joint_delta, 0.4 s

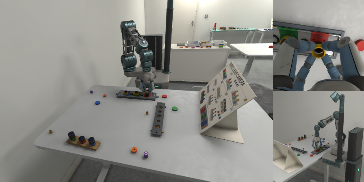R joints 74 -115 3 126 0 51 -11, 329 37 57, 0 0 -100, 60 80 0, 27, tips 0 -22 156, 23 0 156, 0 24 156, -23 0 156. Torso joints 581. Base. Camera 1165 189 568, -82 -23 -52, -23 97 -7

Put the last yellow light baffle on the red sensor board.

R509493512501500488626485t500512495i481500491m500479489r519500491 B500500500
